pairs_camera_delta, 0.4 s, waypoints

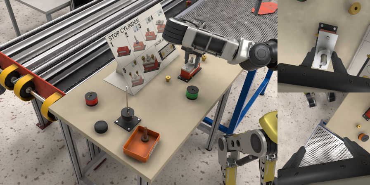R 609 -380 1294, 0 73 68, -99 11 -13, 110. L 264 -146 1377, 0 73 68, -78 -43 45, 45. Base. Camera 1699, 0 -73 -68

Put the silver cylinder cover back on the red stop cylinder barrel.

L: position x=+0 y=+1 z=+1 rotation rx=+0.1 ry=+0.0 rz=+0.0 grip=+15 | base forward=+0 left=+0 turn_left=+0.0
